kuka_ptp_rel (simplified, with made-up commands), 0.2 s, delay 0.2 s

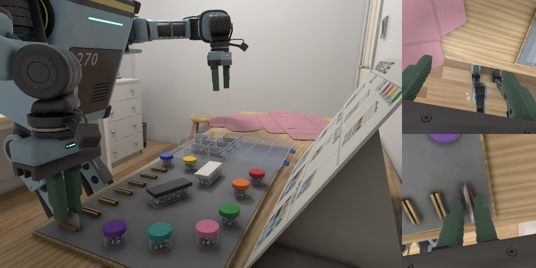R joints 119 83 -119 108 -97 68 -146, 389 -483 42, -1 0 -100, -15 -99 1, 14. L joints 118 46 -96 112 90 -85 57, 472 205 170, 6 -1 -100, -15 -99 0, 90. Torso joints 440. Base. Camera 698 -790 265, -28 92 -26, 96 29 0

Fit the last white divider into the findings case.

R: PTP_REL {A1 -0.03, A2 0.09, A3 0.00, A4 0.16, A5 -0.09, A6 -0.01, A7 -0.40}
R: GRIP(0.3)
